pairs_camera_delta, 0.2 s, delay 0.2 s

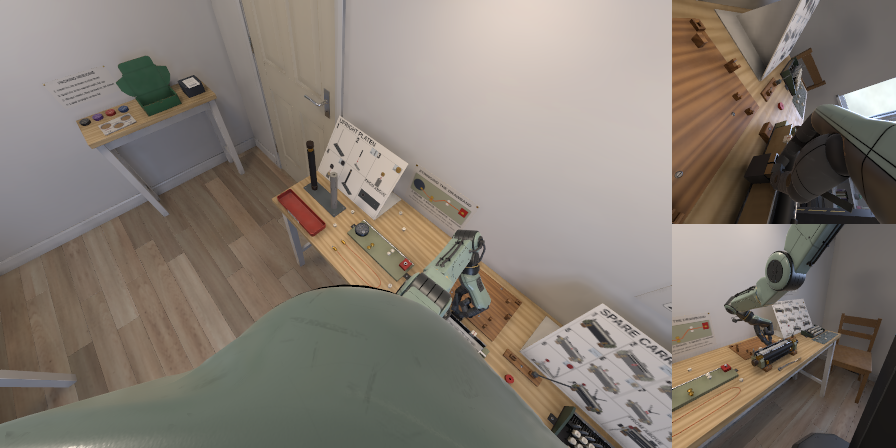R 426 299 888, -31 75 58, 61 63 -48, 1, tips 20 42 148, 22 69 150, 8 54 76, -13 52 68. Base. Camera 1001, 0 -54 -84

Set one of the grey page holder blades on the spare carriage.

position x=+0 y=+0 z=+0 grip=+2 thumb thumb_x=+0 thumb_y=-1 thumb_z=+0 index index_x=+0 index_y=+1 index_z=+0 middle middle_x=+0 middle_y=+0 middle_z=+0 ring ring_x=+0 ring_y=+0 ring_z=+0 | base forward=+0 left=+0 turn_left=+0.0
